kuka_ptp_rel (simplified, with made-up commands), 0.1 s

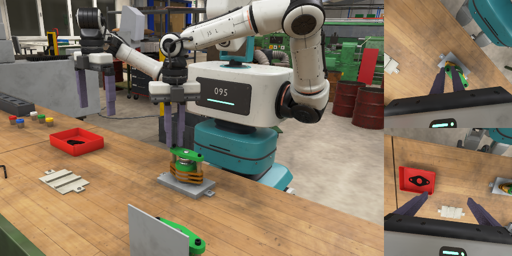R joints 134 55 -106 101 -61 105 -134, 401 -290 177, 0 0 -100, -1 100 0, 128. L joints 142 6 -115 99 141 -72 125, 349 -16 118, 0 1 -100, -79 61 0, 19. Torso joints 252. Base. Camera 934 496 418, -75 -58 -32, -62 79 2

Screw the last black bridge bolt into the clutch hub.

R: PTP_REL {A1 0.03, A2 0.07, A3 0.01, A4 0.05, A5 0.00, A6 0.02, A7 -0.01}
L: PTP_REL {A1 0.79, A2 -0.45, A3 -0.76, A4 -0.07, A5 0.98, A6 0.46, A7 4.71}
